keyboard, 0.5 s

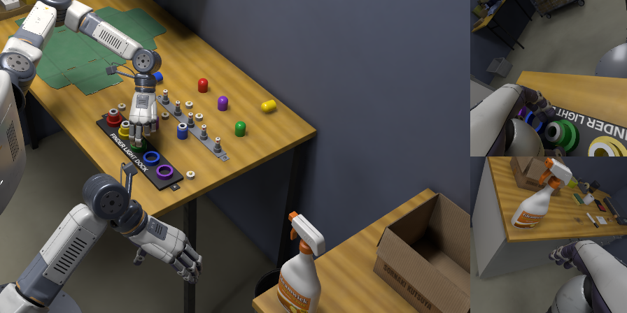R -82 1087 833, 0 100 0, 99 0 -12, 96, tips 15 -12 123, 21 106 124, 4 106 125, -13 107 122, -28 104 102. L -218 1334 1491, -1 100 1, 6 -1 100, 44, tips 15 -18 124, 24 -76 126, 6 -76 126, -10 -41 62, -22 -41 57. Base. Camera 1393, 3 69 73, 100 -5 0

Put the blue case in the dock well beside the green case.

L> d89 r11 w50 k1 q8 ring 0 0 3 little 1 1 1
